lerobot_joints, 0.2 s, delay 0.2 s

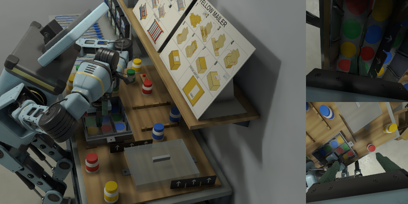R joints 156 46 -90 113 -54 104 -108, 385 -197 305, 0 0 -100, 0 -100 0, 110. L joints 123 3 -94 114 92 -85 40, 324 -56 59, 0 -1 -100, 94 34 0, 2. Torso joints 387. Base. Camera 550 -1309 1208, 1 78 -62, 100 5 8
{"right_j1.pos": 156.2, "right_j2.pos": 45.7, "right_j3.pos": -90.1, "right_j4.pos": 112.9, "right_j5.pos": -54.4, "right_j6.pos": 103.7, "right_j7.pos": -108.4, "right_grip.pos": 100, "left_j1.pos": 123.0, "left_j2.pos": 3.5, "left_j3.pos": -93.8, "left_j4.pos": 114.1, "left_j5.pos": 92.4, "left_j6.pos": -84.6, "left_j7.pos": 40.1, "left_grip.pos": 2, "t1.pos": 387.0, "forward.pos": 0.0, "left.pos": 0.0, "turn_left.pos": 0.0}

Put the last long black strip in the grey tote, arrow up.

{"right_j1.pos": 156.3, "right_j2.pos": 45.7, "right_j3.pos": -90.1, "right_j4.pos": 112.9, "right_j5.pos": -54.4, "right_j6.pos": 103.7, "right_j7.pos": -108.4, "right_grip.pos": 100, "left_j1.pos": 122.5, "left_j2.pos": 3.3, "left_j3.pos": -94.4, "left_j4.pos": 113.8, "left_j5.pos": 91.9, "left_j6.pos": -84.6, "left_j7.pos": 40.0, "left_grip.pos": 0, "t1.pos": 387.0, "forward.pos": 0.0, "left.pos": 0.0, "turn_left.pos": 0.0}
